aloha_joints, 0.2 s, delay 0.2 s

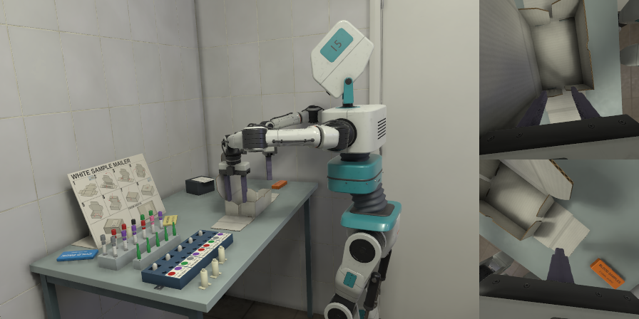R joints 96 22 -100 85 101 -80 27, 485 -64 100, -5 8 -100, 57 -82 -9, 0. L joints 97 51 -104 97 96 -77 -39, 487 252 82, 2 -7 -100, -99 -10 -1, 62. Torso joints 389. Base. Camera -352 1555 559, 52 -83 -19, -85 -52 -6
[1.692, 0.884, -1.812, 1.692, 1.670, -1.351, -0.681, 0.49, 1.680, 0.383, -1.744, 1.491, 1.764, -1.402, 0.472, 0.00, 0.389, 0.000, 0.000, 0.000]

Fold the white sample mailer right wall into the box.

[1.671, 0.876, -1.823, 1.673, 1.683, -1.353, -0.696, 0.48, 1.651, 0.369, -1.818, 1.264, 1.802, -1.474, 0.695, 0.00, 0.388, 0.000, 0.000, 0.000]
